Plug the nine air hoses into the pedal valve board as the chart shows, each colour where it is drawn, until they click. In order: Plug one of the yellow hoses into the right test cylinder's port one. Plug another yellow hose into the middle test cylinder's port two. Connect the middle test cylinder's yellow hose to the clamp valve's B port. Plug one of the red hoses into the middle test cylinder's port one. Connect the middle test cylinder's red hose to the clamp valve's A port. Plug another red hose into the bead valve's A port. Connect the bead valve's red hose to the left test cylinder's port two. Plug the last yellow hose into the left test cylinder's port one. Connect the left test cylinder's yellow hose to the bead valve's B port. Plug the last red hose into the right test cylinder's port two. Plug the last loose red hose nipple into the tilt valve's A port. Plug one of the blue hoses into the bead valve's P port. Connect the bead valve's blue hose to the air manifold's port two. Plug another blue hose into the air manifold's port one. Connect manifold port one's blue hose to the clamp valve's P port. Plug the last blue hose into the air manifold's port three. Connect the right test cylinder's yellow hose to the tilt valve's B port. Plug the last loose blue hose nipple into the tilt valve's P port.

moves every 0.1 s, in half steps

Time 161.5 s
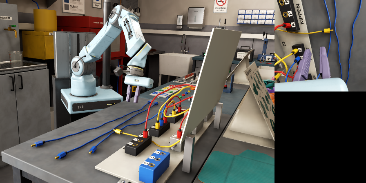C514 R495571470485595472414501551022e481490559

R475510466532576479500
R476508464528574474500
R476508464523576469500e471544432
R476508464518576467500e468534442
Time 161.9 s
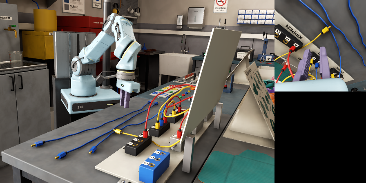C514 R490573463497600497456501590022e477501543

R479510464515576465500e463524450
R476508460509576466500e465516463
R475508457503580470500e475510475
R476508455499582481500e492514485
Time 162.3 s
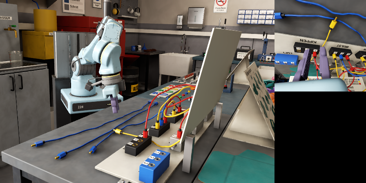C514 R484575454519598497514500599022e470505535

R474508456499582493500e508524489
R475512454500584500500
R476512453500586500500
R474512452500584500500
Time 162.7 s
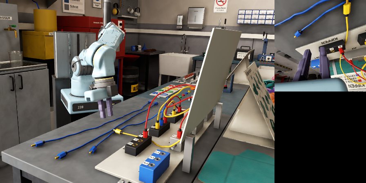C514 R479577444515598486570500571022e472511532

R471516453500584500500
R473522453500586500500
R475528457500586500500e507566470
R480536462500586500500e505574469
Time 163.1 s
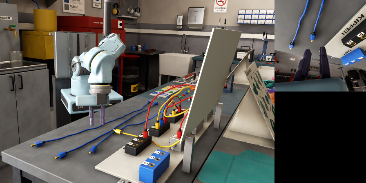C514 R473582434503598480599500515022e474523527

R485544469500580500500
R491548479501558498500
R494544490501532498500
R496526495500514500500
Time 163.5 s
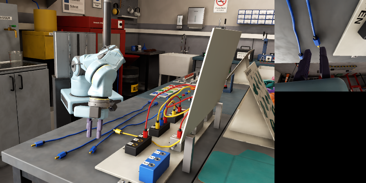C514 R471592430496598480598500478022e473535522

R500508500
hold
hold
R499528493497500501500
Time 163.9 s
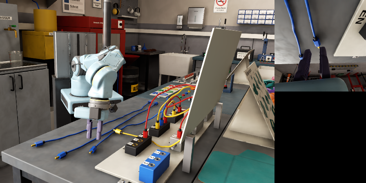C514 R471592430495598480597500477022e473536522

R499554488497502501500
R499552488
R498528495
R498510499
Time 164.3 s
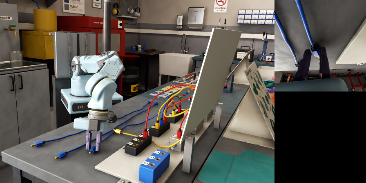C514 R471601428495598479597500477022e473542520

R497506501
hold
hold
R500500500498500499479
